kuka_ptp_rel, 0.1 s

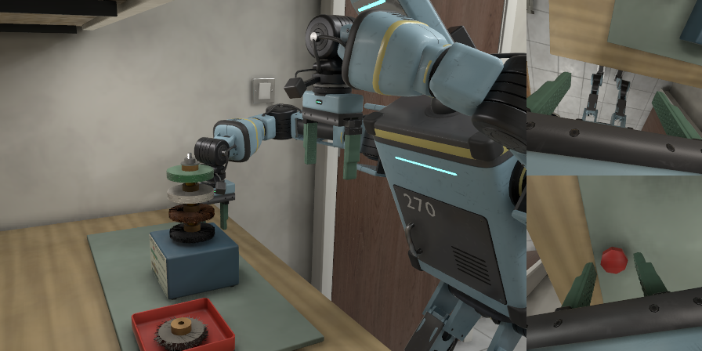R joints 127 70 -109 103 -88 81 -65, 475 -423 55, 0 0 -100, 99 12 0, 51. L joints 144 19 -84 92 118 -104 78, 432 49 325, 0 0 -100, 0 -100 0, 110. Torso joints 416. Base. Camera 876 700 507, -43 -87 -25, -90 44 1

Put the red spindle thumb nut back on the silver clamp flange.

R: PTP_REL {A1 -0.91, A2 -0.18, A3 -0.18, A4 -0.22, A5 -0.46, A6 -0.96, A7 0.04}
